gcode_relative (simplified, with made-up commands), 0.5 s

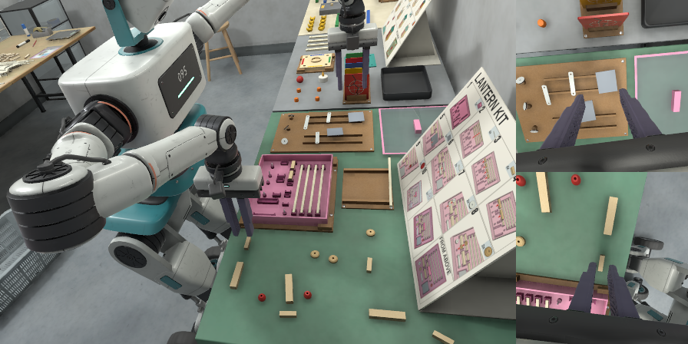R 295 -213 48, 0 0 -100, -100 -2 0, 20. L 516 305 123, 0 0 -100, 100 8 0, 58. Base. Camera 548 -725 647, -27 74 -62, 96 22 -16

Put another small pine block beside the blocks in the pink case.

T1 G91 G1 X0.7 Y0.0 Z-23.1 A0.1 B0.0 C-0.5 S20.2
